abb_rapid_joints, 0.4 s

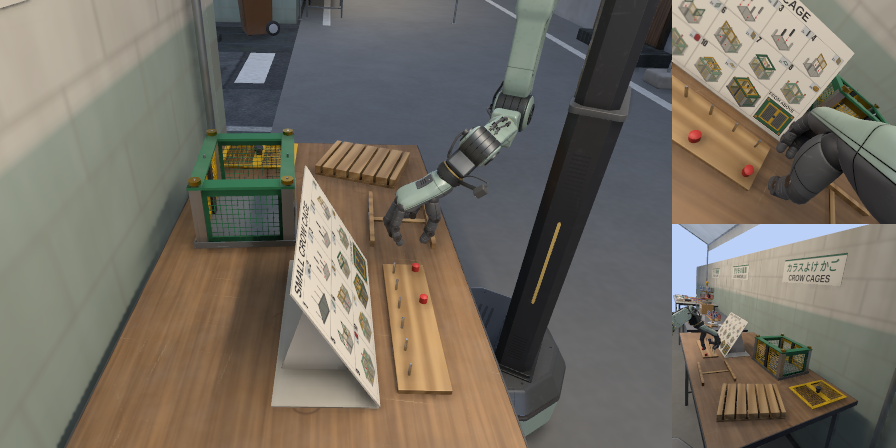R joints -90 -8 108 -32 -81 59, 181 403 86, 1 0 -100, 86 50 1, 40, tips 20 26 149, 31 85 150, 8 86 150, -13 48 80. Torso joints 744. Base. Camera -108 1321 737, 40 -74 -55, -87 -49 3
MoveAbsJ [-89.8,-7.7,108.2,-32.3,-81.3,58.9], vmax, fine, tool0;
g_MoveTo 40.0;
Set_thumb [19.5,26.4,148.7];
Set_index [30.8,85.1,150.0];
Set_middle [8.1,86.1,149.6];
Set_ring [-13.2,48.5,79.9];
Set_torso [743.7];
Set_base [0.0,0.0,0.0];

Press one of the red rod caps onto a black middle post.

MoveAbsJ [-92.7,-6.2,103.3,-31.7,-77.2,59.6], vmax, fine, tool0;
g_MoveTo 40.2;
Set_thumb [18.9,26.0,148.8];
Set_index [30.8,85.2,149.6];
Set_middle [8.6,86.0,149.4];
Set_ring [-13.2,48.8,79.7];
Set_base [0.1,0.0,0.0];
